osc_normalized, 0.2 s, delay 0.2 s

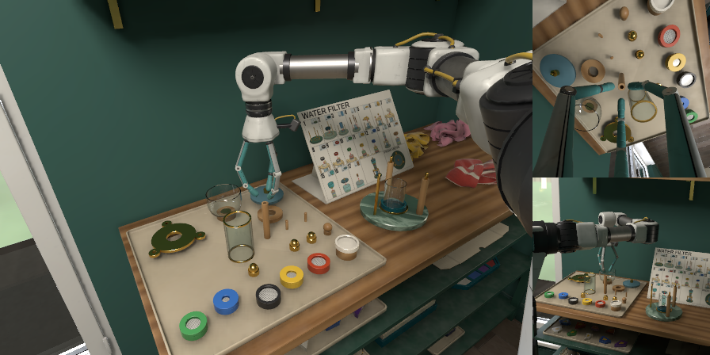R 435 -526 152, 0 0 -100, 16 99 0, 30, tips 0 -22 199, 18 11 200, -19 11 200. Base. Camera 197 157 575, 28 -84 -47, -95 -29 -6

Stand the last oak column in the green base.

[-0.006, 0.000, -0.180, 0.000, 0.000, 0.000, 0.66, 0.000, 0.000, 0.000, 0.000, 0.000, 0.000, 0.000, 0.000, 0.000, 0.000, 0.000, 0.000]
